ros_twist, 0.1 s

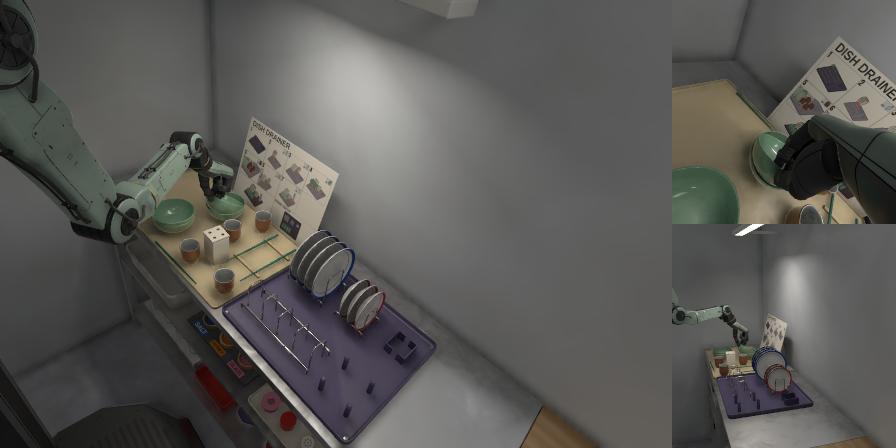R 557 354 915, -7 -2 -100, 95 29 -7, 0, tips 19 49 148, 31 66 150, 9 66 150, -13 51 68. Base. Camera 60 -622 1729, 59 51 -63, 74 -65 16

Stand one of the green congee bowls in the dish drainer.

twist: {linear: {x: 0.035, y: 0.012, z: 0.064}, angular: {x: -0.17, y: 0.64, z: 0.00}}
gripper: {position: 0.000}
thumb: {thumb_x: 0.000, thumb_y: 0.000, thumb_z: 0.000}
index: {index_x: 0.000, index_y: 0.000, index_z: 0.000}
middle: {middle_x: 0.000, middle_y: 0.000, middle_z: 0.000}
ring: {ring_x: 0.000, ring_y: 0.000, ring_z: 0.000}
cmd_vel: {linear: {x: 0.000, y: 0.000}, angular: {z: 0.00}}
